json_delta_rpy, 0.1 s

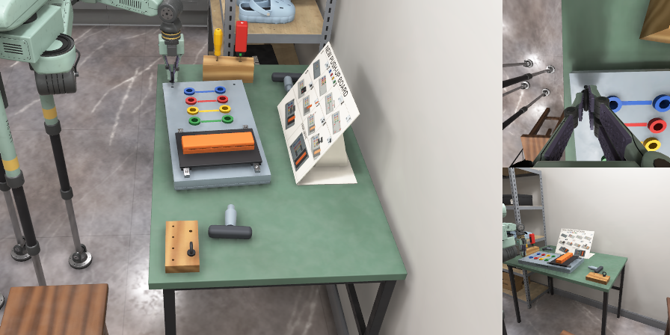R 485 333 93, 0 -1 -100, 95 31 0, 7. Base. Camera 993 -1410 1197, -9 76 -64, 98 17 6

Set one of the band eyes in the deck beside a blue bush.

{"arm": {"position": {"x": 0.4, "y": -0.3, "z": -0.7}, "grip": 0.00}}
